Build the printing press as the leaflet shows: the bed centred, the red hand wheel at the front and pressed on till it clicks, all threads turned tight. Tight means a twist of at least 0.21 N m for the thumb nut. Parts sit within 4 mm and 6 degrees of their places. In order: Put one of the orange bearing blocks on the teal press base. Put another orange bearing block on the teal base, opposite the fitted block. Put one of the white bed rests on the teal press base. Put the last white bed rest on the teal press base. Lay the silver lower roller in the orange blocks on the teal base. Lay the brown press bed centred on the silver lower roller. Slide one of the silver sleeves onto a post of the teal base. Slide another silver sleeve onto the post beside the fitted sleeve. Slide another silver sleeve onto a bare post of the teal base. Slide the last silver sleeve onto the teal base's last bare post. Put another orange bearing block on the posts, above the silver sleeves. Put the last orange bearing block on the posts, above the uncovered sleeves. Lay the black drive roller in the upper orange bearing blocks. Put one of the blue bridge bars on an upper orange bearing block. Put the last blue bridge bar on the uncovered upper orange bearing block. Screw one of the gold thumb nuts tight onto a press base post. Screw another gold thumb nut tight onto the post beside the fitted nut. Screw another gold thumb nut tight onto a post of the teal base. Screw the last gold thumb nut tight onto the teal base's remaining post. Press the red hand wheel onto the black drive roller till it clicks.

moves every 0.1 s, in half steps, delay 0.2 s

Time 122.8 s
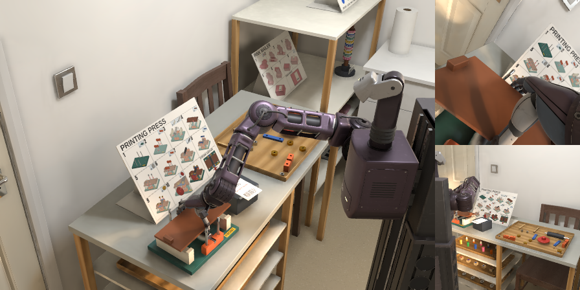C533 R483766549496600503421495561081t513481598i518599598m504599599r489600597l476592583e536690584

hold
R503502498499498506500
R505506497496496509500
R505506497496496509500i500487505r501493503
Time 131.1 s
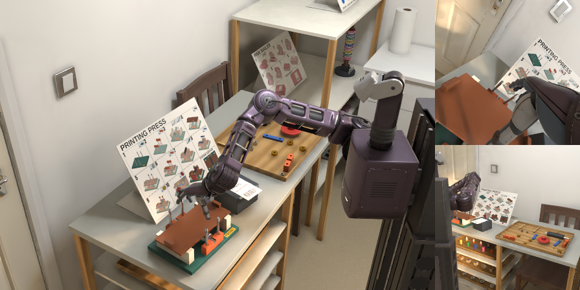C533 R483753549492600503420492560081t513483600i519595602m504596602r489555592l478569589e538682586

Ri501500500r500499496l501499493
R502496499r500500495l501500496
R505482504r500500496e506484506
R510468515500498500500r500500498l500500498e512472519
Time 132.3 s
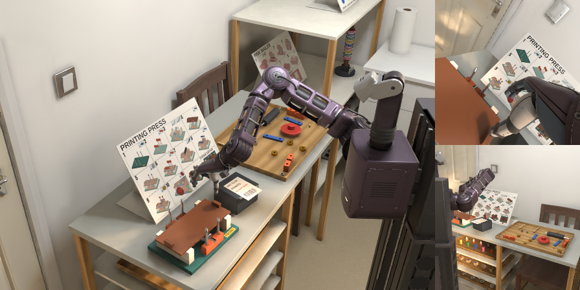C533 R493749573492600501410493543062t513501605i520575606m505577605r491534556l482533550e549674614

R550518615502474499500t500510500i500489500m500495500e611580622
R550518615500474500500t500508500i500495500m500495500e627570605
R552518614500474500500t500503500i500497500m500497500e634562586
R552518614501474497500t500501499i500498499e634562567
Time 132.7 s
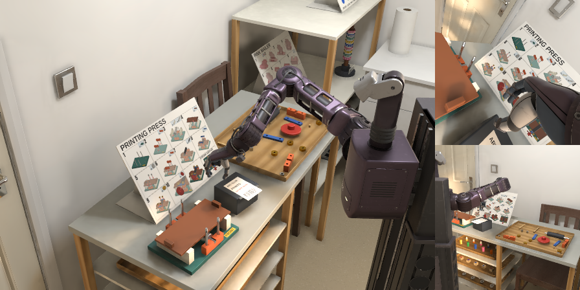C533 R504753598495600499403495524035t512515605i520562606m505563605r491534556l482533550e573691646

R550518615501474497500t501508498i499495499m500495499r500500499l500500499
R549518616502474499500t500501500i500499500m500499500r501500500
R549518616502474499500i500501500
R549518613502474499500
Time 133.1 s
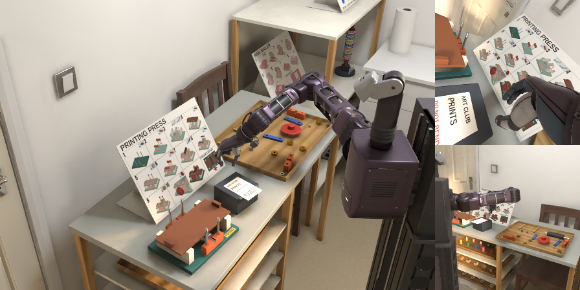C533 R512756618496600498401496509028t513519604i520559605m505560605r491534555l482533550e591700655

R550520615503474498500m500501500l500500501
R550520615503472498500r499500500
R549518616503472498500
R548518614502472499500
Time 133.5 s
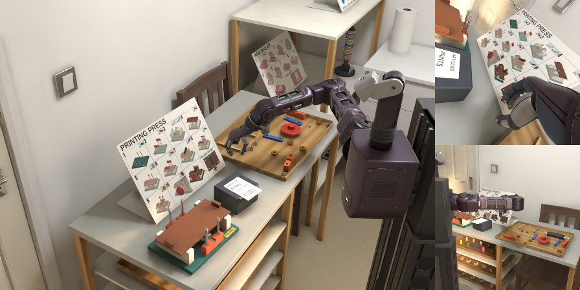C533 R521760640497600498400497492028t513519605i520560605m505559605r492534555l482533550e610707658

R548518614502474499500e512512497
R549520613503474498500
R548522611503472498500
R548524607503474498500
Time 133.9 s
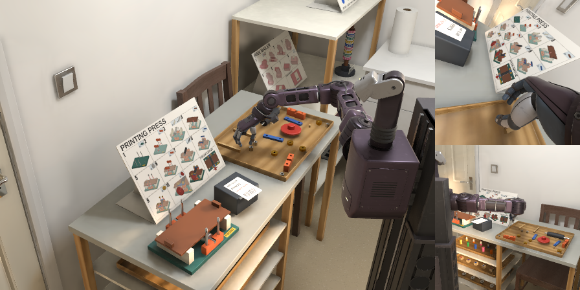C533 R531764663499600498403498475028t513519605i520560605m505560605r491534555l482533550e617709658

R541526592503478498500
R532528574503482498500
R520526547504488500500
R509522525503494501500
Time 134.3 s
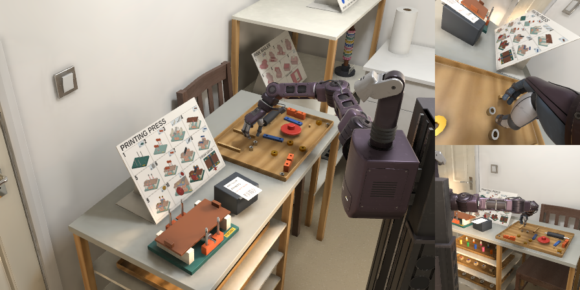C533 R539769683500600498409499459028t513519605i520560605m505560605r491534555l482533550e612708658

R504514507
hold
hold
hold
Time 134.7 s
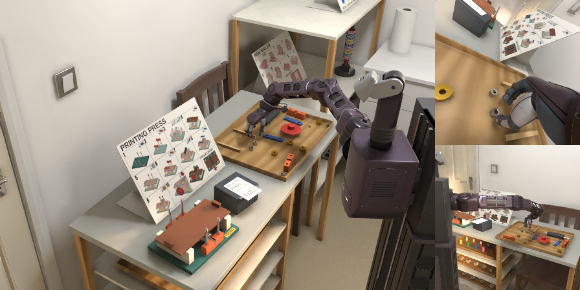C533 R542773690500600499411500454028t513519605i520560605m505560605r491534555l482533550e604707658

hold
hold
hold
R499498494
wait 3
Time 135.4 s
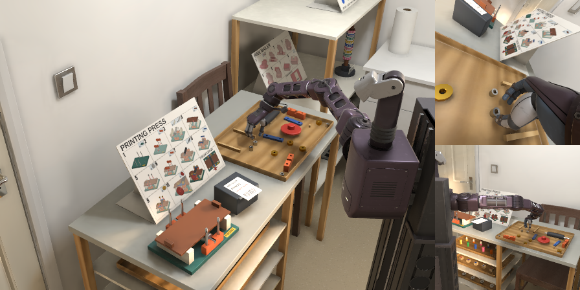C533 R542773690500600500411500454028t513519605i520560605m505560605r491534555l482533550e604707658

R501502497
R501508497
R501510497502498499500
R501510497
R501518497
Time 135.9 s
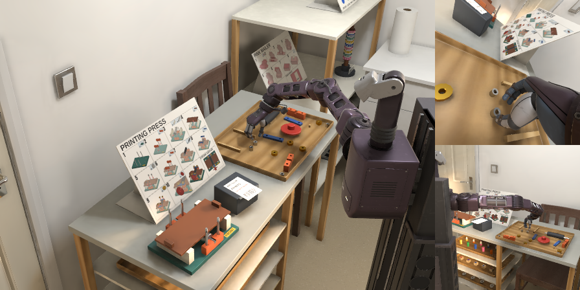C533 R542774690500600500411500454028t513519605i520560605m505560605r491534555l482533550e604707658

R501528497
R501528497e483516496
R501522497t500506500i500496501m500495500
R500514496i500491501
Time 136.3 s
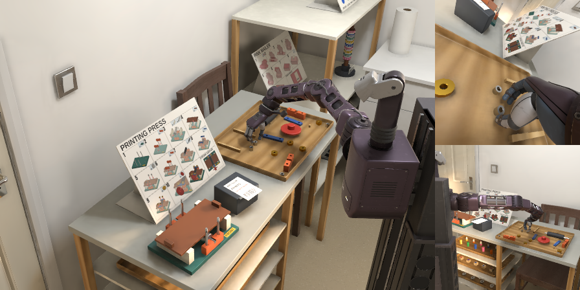C533 R541779690500600500412500453028t513519605i520560605m505560605r491534555l482533550e601708658

R500508496t500506500i500496500m500495500
Rt500505500i500494500m500495500
R501500497t500504499i500497499m500498499l501500499
Rt501508498i499494499m500496499r500500498l501500498
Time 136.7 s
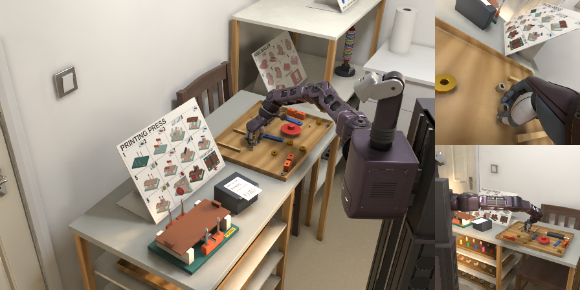C533 R541782690500600500412500453016t513525605i520554605m505554605r491534555l482533550e600710657

Rt500503499i500498499m500499499r501500500l501500500
Rt501507498i499496499m500497499r500500499l500500499
Rt501512496i499494498m500495498r500500498l500500498
Rt501513496i499493498m500494498
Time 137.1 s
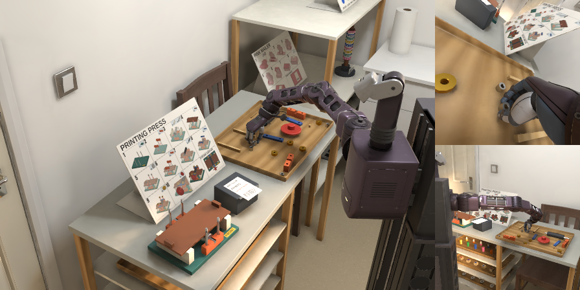C533 R541782690500600500412500453012t513527604i520552605m505552605r492534555l482533550e599710657

Rr500500498
Rt500507498i499495498m500496499r500500498l501500498
R500490496r500500498
R497474492r500500498l500500498
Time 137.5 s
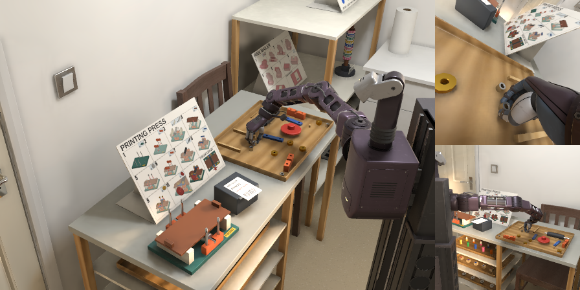C533 R541782690500600500412500453010t513529604i520551605m505552605r492534552l482533547e599710657

R488458472500498500500i499496499r500500498l500500498
R473446446
R456446422500496500500r500501498l500501498
R446456406500494500500
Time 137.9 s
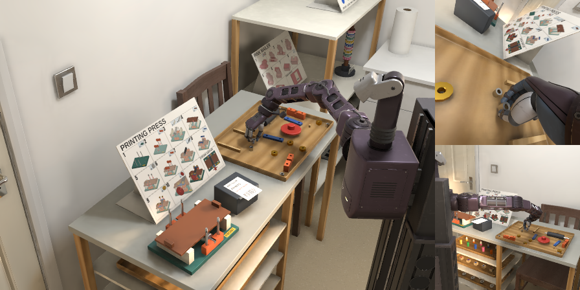C533 R540777687501600500412501453010t513528604i520551605m505551605r492533550l482533545e602708658

R440468396498494501500t500508497i499495498
R438476393498494501500t500507498i499496499r500501499l500501499
R439478394498494501500
R439478394500494500500
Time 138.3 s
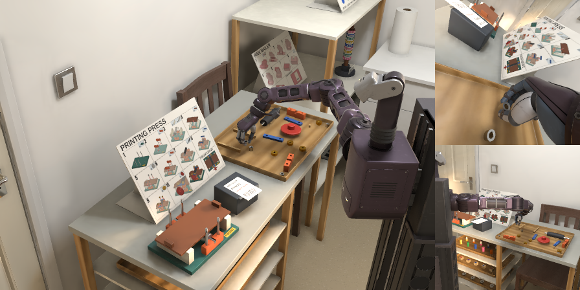C533 R530769669500600500413500450010t513528604i520551605m505551605r492534548l482534543e608707658

R439478394500494500500r499501499
R441480393500494500500
R441480393498494501500
R441480393498494501500
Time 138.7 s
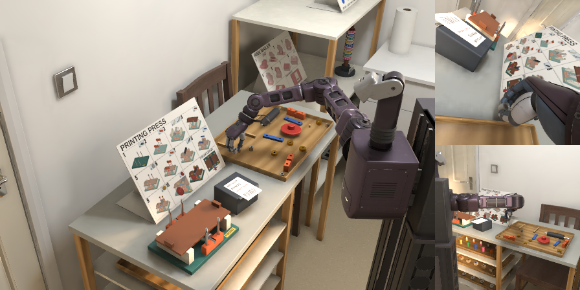C533 R517765647501600501416501446010t513528604i520551605m505551605r491536547l482535543e599705657

R441480393498494501500
R439480394500494500500
R439478394500494500500
R439478394500494500500
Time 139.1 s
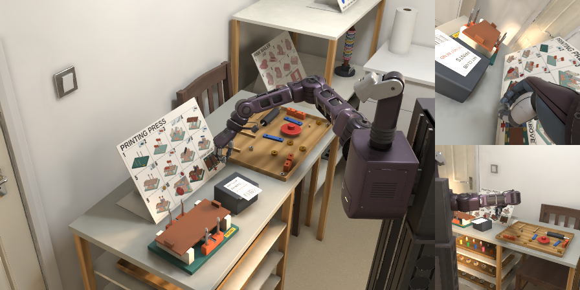C533 R506761627500600500418501443010t513528604i520551605m505551605r491536547l482535543e586701654

R442478395498494501500
R442480395498494501500
R440478396500494500500e419482446
R439480394501494502500e419476438
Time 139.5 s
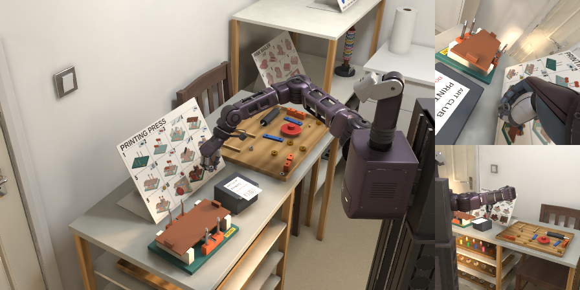C533 R495758609501600500420501440010t513528604i520551605m505551605r491536547l482535543e575699649

R440478396501494502500
R442478395
R442478395498494501500
R442480395500494500500
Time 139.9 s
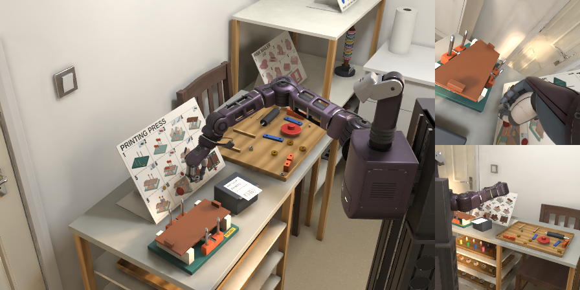C533 R484754589501600500422501437010t513528604i520551605m505551605r491536547l482535543e560695637

R443480397500494500500t500509497i500495498m500495497
R443482397501494502500t499507498i500496499m500496498e442502404
R446490406t500508498m500495498e451508406
R455498420499496503500t500510497i499496499e458514413
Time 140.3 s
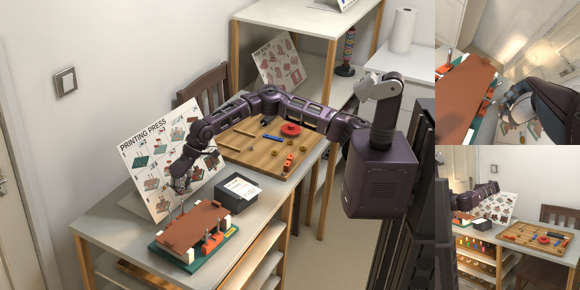C533 R473751569501600500425501434010t513528604i520551605m505551604r491536547l482535543e547695621

R470508444t500511496i499495498m499494497
R482516467
R493514485t500509498i499496499m499495498
R499508494t500506498i499497499m500496498
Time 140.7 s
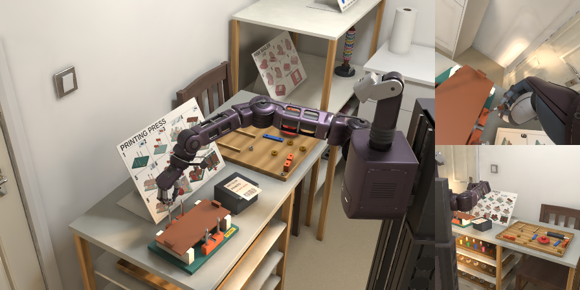C533 R464752555501600500427500432009t512529604i520550605m505551604r491536547l482535543e538698603

hold
hold
hold
hold
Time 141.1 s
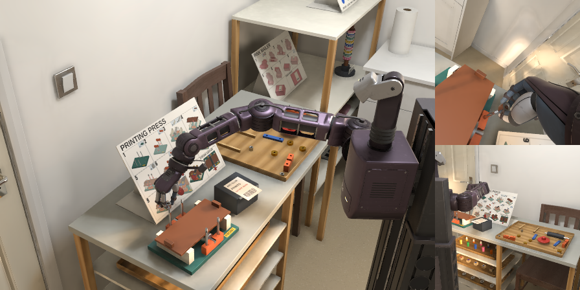C533 R464753554500600500426500432010t512528604i520550605m505551604r491536547l482535543e538699602

hold
hold
R503498501
R504498502
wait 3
R503500498497498502500
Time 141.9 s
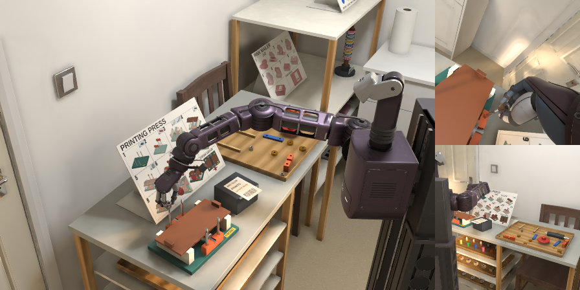C533 R464753555500600500426500432010t512528604i520550605m505551604r491536547l482535543e538699603

R505502497492498503500
R506502499489500505500
R506504499490500504500
R504506500
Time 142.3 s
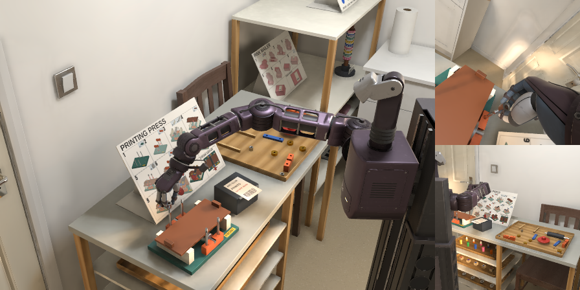C533 R464753555499600496427496432010t512528604i520550605m505551604r491536547l482535543e539700605

R503508498
R502512496
R501516497
R502518499
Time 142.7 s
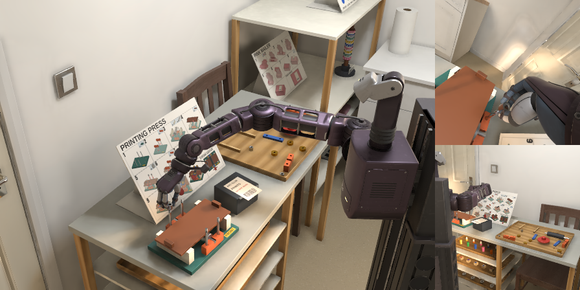C533 R465755555498600493427494432010t512528604i520550605m505551604r491536547l482535543e539702606

R502518499
R503516498
R503514498
R503508498
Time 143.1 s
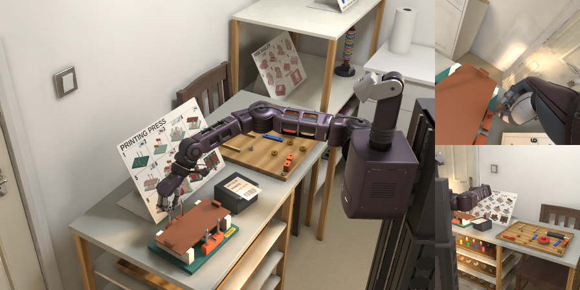C533 R465758555498600493427494432010t512528604i520551605m505551604r491536547l482535543e539703606

hold
hold
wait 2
R502514499497500499500t502509498i499496499m500494498
R502530499t502511497i499495498m500493497
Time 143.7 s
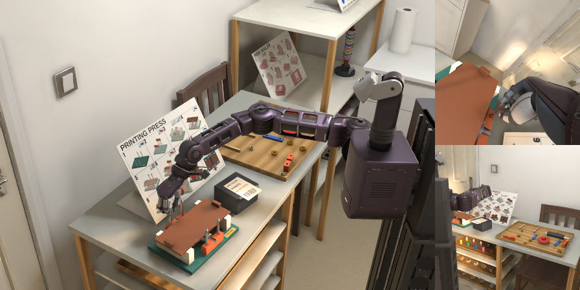C533 R465760555498600493427494432010t512528604i520551605m505552604r491536547l482535543e539704606

R502548499497500499500
R502552496496500500500t501510497i499494498
R502546496t500505498i499496499m500495498
R502532496497500499500t500505499i499497500m500496499
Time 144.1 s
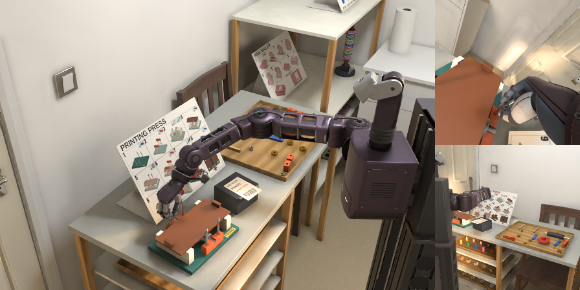C533 R465766555498600491427493432009t513529604i520551605m505551604r491536547l482535543e539708606

R502516496t500502500i500499500m500499500
Rt501500500i500501500m500501500
R503502498t501498500i500504500m500504500
Rt501496500i500506500m500505500
